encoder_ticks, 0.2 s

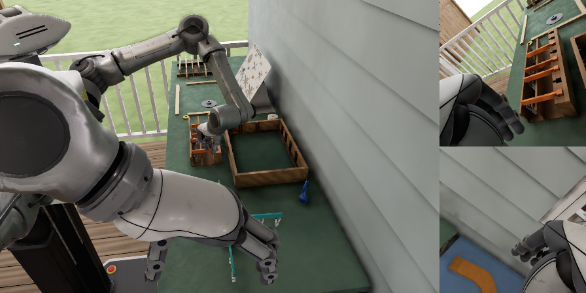R joints 5 96 44 113 99 -99 29, 443 -532 547, 0 0 -100, 100 0 0, 104, tips 9 -10 133, 25 112 135, 7 113 135, -11 113 131. L joints 100 40 -110 98 -72 96 6, 479 169 180, -4 5 -100, 46 -89 -6, 17, tips 16 -34 134, 25 -67 135, 7 -67 135, -11 -44 71. Torso joints 773. Base. Camera 451 -730 852, 6 80 -59, 99 -10 -4
2110,3146,2546,3329,3173,922,2373,104,9,-10,133,25,112,135,7,113,135,-11,113,131,3187,2507,791,3165,1232,3142,2111,17,16,-34,134,25,-67,135,7,-67,135,-11,-44,71,773,0,0,2048

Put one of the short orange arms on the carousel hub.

2109,3146,2546,3330,3173,922,2373,104,9,-10,133,25,112,135,7,113,135,-11,113,131,3195,2592,763,3254,1124,3133,2018,17,16,-34,134,25,-67,135,7,-67,135,-11,-44,71,772,0,0,2048
